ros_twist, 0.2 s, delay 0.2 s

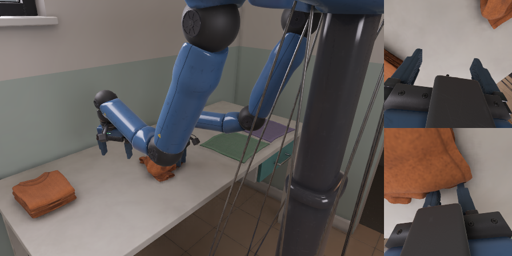R 501 -131 822, 0 0 -100, 25 -97 0, 34. L 557 160 962, 8 -15 -99, -87 -49 0, 94. Base. Camera -286 674 1484, 61 -68 -40, -74 -67 2

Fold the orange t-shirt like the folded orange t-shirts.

right_twist: {linear: {x: 0.001, y: 0.000, z: -0.006}, angular: {x: 0.00, y: 0.00, z: 0.00}}
right_gripper: {position: 0.034}
left_twist: {linear: {x: 0.000, y: 0.000, z: 0.000}, angular: {x: 0.00, y: 0.00, z: 0.00}}
left_gripper: {position: 0.094}
cmd_vel: {linear: {x: 0.000, y: 0.000}, angular: {z: 0.00}}
